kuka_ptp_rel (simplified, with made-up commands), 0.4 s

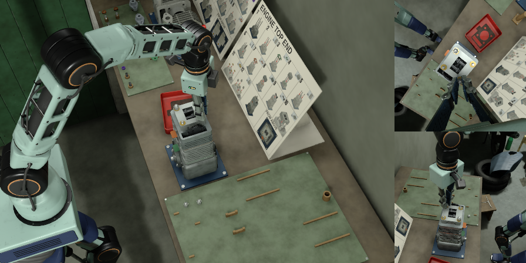R joints 9 26 30 101 -16 57 -117, 499 116 254, 0 0 -100, 59 80 0, 12. Torso joints 400. Base. Camera 258 -830 1469, 14 58 -80, 95 -31 -7

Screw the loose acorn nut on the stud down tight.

PTP_REL {A1 -8.27, A2 -1.51, A3 -10.80, A4 -0.04, A5 5.78, A6 -0.80, A7 47.12}
GRIP(0.3)
